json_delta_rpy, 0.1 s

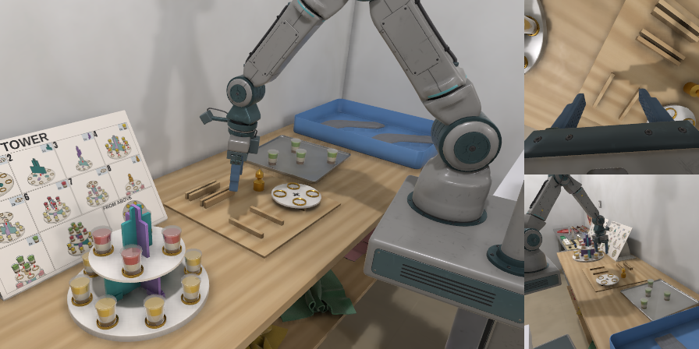R 538 95 142, 7 1 -100, 41 -91 1, 81. Camera 30 962 630, 41 -81 -43, -88 -47 6

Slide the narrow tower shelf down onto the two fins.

{"arm": {"position": {"x": -8.3, "y": -22.3, "z": -5.0}, "rotation": {"roll": -0.2, "pitch": 0.5, "yaw": 0.9}}}
